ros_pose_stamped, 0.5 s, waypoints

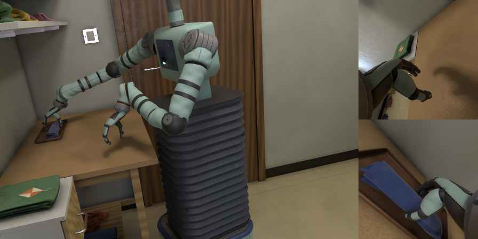R 602 -491 27, 0 0 -100, 97 -24 0, 54, tips 12 6 105, 18 73 105, 4 73 105. L 395 50 74, 0 0 -100, -94 -35 0, 53, tips 13 -6 104, 18 -72 105, 4 -72 105. Base. Camera 636 1283 534, -38 -87 -32, -89 43 -11
right_pose: {position: {x: 0.6019, y: -0.4914, z: 0.0274}, orientation: {x: 0.787, y: 0.617, z: 0.000, w: 0.001}}
right_gripper: {position: 0.0542}
right_thumb: {thumb_x: 0.0122, thumb_y: 0.0059, thumb_z: 0.1047}
right_index: {index_x: 0.0178, index_y: 0.0727, index_z: 0.1054}
right_middle: {middle_x: 0.0036, middle_y: 0.0726, middle_z: 0.1054}
left_pose: {position: {x: 0.3950, y: 0.0502, z: 0.0737}, orientation: {x: -0.823, y: 0.568, z: 0.000, w: 0.001}}
left_gripper: {position: 0.0533}
left_thumb: {thumb_x: 0.0126, thumb_y: -0.0064, thumb_z: 0.1043}
left_index: {index_x: 0.0177, index_y: -0.0723, index_z: 0.1052}
left_middle: {middle_x: 0.0037, middle_y: -0.0723, middle_z: 0.1053}
base: {forward: 0.0000, left: 0.0000, turn_left: 0.000}

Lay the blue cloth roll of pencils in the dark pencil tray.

right_pose: {position: {x: 0.5621, y: -0.5024, z: 0.1071}, orientation: {x: 0.783, y: 0.622, z: 0.001, w: 0.004}}
right_gripper: {position: 0.0548}
right_thumb: {thumb_x: 0.0124, thumb_y: 0.0059, thumb_z: 0.1046}
right_index: {index_x: 0.0177, index_y: 0.0734, index_z: 0.1053}
right_middle: {middle_x: 0.0039, middle_y: 0.0727, middle_z: 0.1051}
left_pose: {position: {x: 0.3949, y: 0.0504, z: 0.0739}, orientation: {x: -0.823, y: 0.568, z: 0.000, w: 0.001}}
left_gripper: {position: 0.0537}
left_thumb: {thumb_x: 0.0126, thumb_y: -0.0055, thumb_z: 0.1042}
left_index: {index_x: 0.0176, index_y: -0.0722, index_z: 0.1052}
left_middle: {middle_x: 0.0037, middle_y: -0.0725, middle_z: 0.1053}
